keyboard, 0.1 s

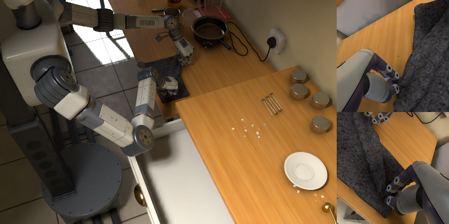R -4 1226 1038, 0 100 0, 84 0 54, 0, tips 15 35 124, 23 46 124, 6 46 124, -10 43 56, -22 42 51. L 75 1238 1252, 1 100 0, -73 1 68, 0, tips 15 -35 124, 24 -47 125, 6 -48 125, -10 -40 59, -21 -40 53. Camera 2004, 0 80 60, 100 0 0

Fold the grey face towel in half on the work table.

L> a6 r12 w2 q2
